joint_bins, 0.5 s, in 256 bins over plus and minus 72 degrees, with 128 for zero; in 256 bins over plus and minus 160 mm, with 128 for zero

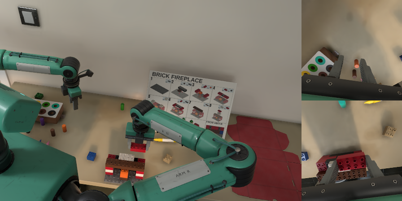R joints 107 50 -112 123 -86 77 -128, 475 -212 124, 1 0 -100, 32 -95 0, 62. L joints 92 39 -94 106 91 -88 30, 557 156 128, -1 2 -100, -60 -80 -1, 39. Torso joints 564. Base. Camera -157 -418 1012, 70 20 -68, 37 -92 11

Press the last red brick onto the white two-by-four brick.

127 124 129 139 125 127 146 122 128 128 128 128 128 128 128 91 129 128 128 128
